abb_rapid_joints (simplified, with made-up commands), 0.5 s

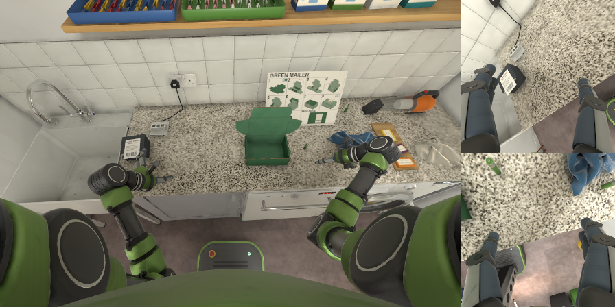R joints 41 12 95 38 -112 63, 479 -482 131, 25 -13 -96, -12 -99 10, 126, tips 0 -74 146, 12 74 147, -12 74 147. L joints 29 -16 133 33 -111 15, 428 292 217, 76 1 -65, -48 -66 -57, 126, tips 0 76 146, 12 -74 147, -12 -74 147. Torso joints 816. Base. Head 0 60. Camera 83 -10 896, 51 0 -86, 0 -100 -1
T_ROB_R: MoveAbsJ [40.5,11.8,95.0,38.1,-111.7,63.3], v10, fine, tool0;
T_ROB_R: g_MoveTo 126.1;
T_ROB_R: Set_thumb [0.0,-74.5,145.7];
T_ROB_R: Set_index [11.5,74.1,146.5];
T_ROB_R: Set_middle [-11.5,74.4,146.7];
T_ROB_L: MoveAbsJ [29.2,-16.3,133.1,32.7,-111.4,15.2], v10, fine, tool0;
T_ROB_L: g_MoveTo 126.1;
T_ROB_L: Set_thumb [0.0,75.6,145.9];
T_ROB_L: Set_index [11.5,-74.2,146.7];
T_ROB_L: Set_middle [-11.5,-73.8,146.5];
Set_torso [815.9];
Set_base [0.0,0.0,0.0];
Set_head [-0.1,60.0];

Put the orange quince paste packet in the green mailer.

T_ROB_R: MoveAbsJ [41.1,11.9,94.7,38.2,-111.9,62.7], v150, fine, tool0;
T_ROB_R: Set_thumb [0.0,-74.7,145.6];
T_ROB_R: Set_index [11.5,74.4,146.4];
T_ROB_R: Set_middle [-11.5,73.5,147.0];
T_ROB_L: MoveAbsJ [28.7,-16.8,133.7,32.5,-111.3,15.7], v150, fine, tool0;
T_ROB_L: Set_thumb [0.0,75.5,145.9];
T_ROB_L: Set_index [11.5,-73.3,146.7];
T_ROB_L: Set_middle [-11.5,-73.5,146.4];
Set_base [5.3,-60.0,0.0];
